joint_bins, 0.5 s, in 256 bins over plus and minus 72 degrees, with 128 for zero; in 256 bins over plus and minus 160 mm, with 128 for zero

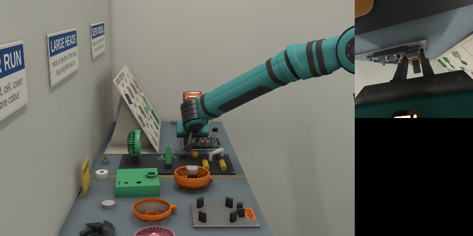R joints 4 11 110 -64 44 96, 802 -197 32, 41 -66 -63, 85 53 -1, 31. Base. Camera 77 1109 509, 50 -83 -26, -86 -52 1

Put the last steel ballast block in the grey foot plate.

135 126 116 150 120 90 77 128 128 128
